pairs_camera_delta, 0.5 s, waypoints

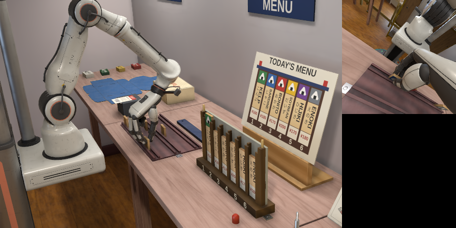R -104 102 1679, 8 93 36, -91 21 -35, 7, tips 21 50 177, 34 78 178, 9 78 178, -14 57 93, -30 56 84. Base. Camera 732, -8 -93 -36

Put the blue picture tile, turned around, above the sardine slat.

position x=+13 y=-44 z=-34 rotation rx=-1.0 ry=-11.5 rz=-4.0 grip=-7 thumb thumb_x=+2 thumb_y=+18 thumb_z=-6 index index_x=-2 index_y=-8 index_z=-3 middle middle_x=-1 middle_y=-5 middle_z=-4 ring ring_x=+0 ring_y=+0 ring_z=-8 little little_x=+2 little_y=+1 little_z=-7 | base forward=+0 left=+0 turn_left=+0.0
